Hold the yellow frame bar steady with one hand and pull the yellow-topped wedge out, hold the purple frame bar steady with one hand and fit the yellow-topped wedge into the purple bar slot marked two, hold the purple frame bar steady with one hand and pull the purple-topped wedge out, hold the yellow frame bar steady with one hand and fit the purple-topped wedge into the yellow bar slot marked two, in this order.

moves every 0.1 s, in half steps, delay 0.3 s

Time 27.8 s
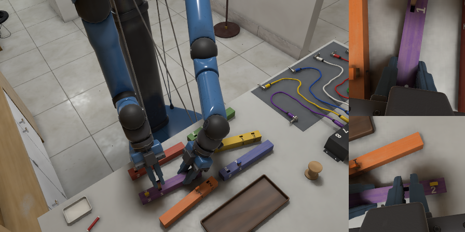C549 R469703354524584451410500456012e432699445 L487719367451584476456500590029e511660460

hold
hold
hold
R505492504 L505484504
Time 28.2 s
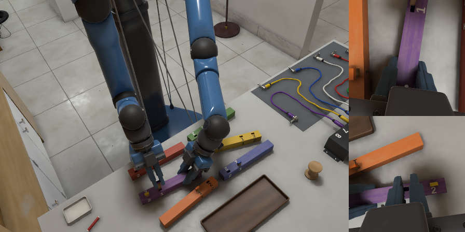C549 R469703354524584451410500456012e432699445 L487719367451584476456500590034e511660460

R514476510 L512456508
R529468522502502501500 L527440516498502501500
R548470536502504501500 L545436527497504503500
R568476548500506500500 L561448535498504506500
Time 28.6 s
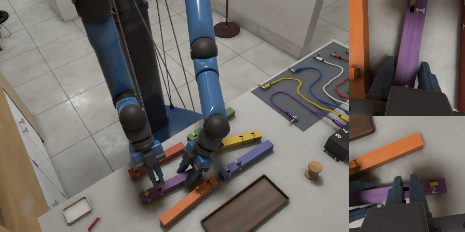C549 R470703354524584451410500456012e433699444 L487718367451584476456500590039e512660461

R582484558500506500500 L572464540498504506500
R587490561500506500500 L577480544496506505500
R587496561502506501500 L577492546496506505500
R585500562502504501500 L577498546496506505500
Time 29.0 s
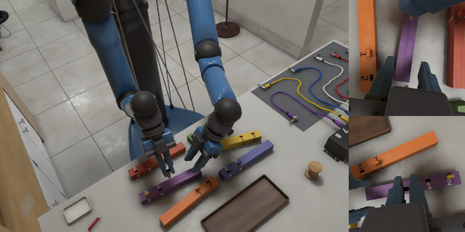C549 R480696361522584450409500459012e437698444 L497705372449582475458501591039e516667465

R585502562502504501500 L577500544496506505500
R587500561501506498500 L577500544496506505500
R587498561501506498500 L577498544496506505500
R586500563502506501500 L577500544498504506500
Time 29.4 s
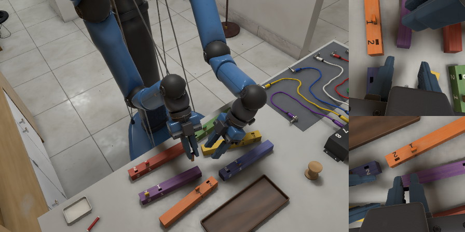C549 R499695375519584450407499463012e445697448 L514702382445580475461502592039e525672472

R586498563502506501500 L575500543496504505500
R586498563500506500500 L575498543496506505500
R587498561500504500500 L577498544496506505500
R585498561501504498500 L577498544496504505500
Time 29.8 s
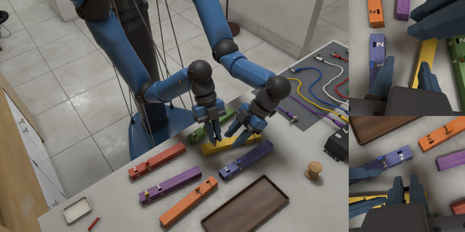C549 R518695388517585449405500468012e455695451 L531702391441577475465503593039e534675477

R585498562501506498500 L577500546496504505500
R576500556502506501500 L566502539497504503500
R555500540 L548508528499504502500
R531500523501500498500 L529508516499504502500
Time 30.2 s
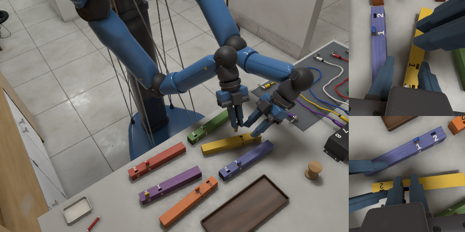C549 R538695402514585449404499472012e467690454 L548702401437573475468504595039e543674482

R510500509501500498500
R501498502 L499500502
hold
hold
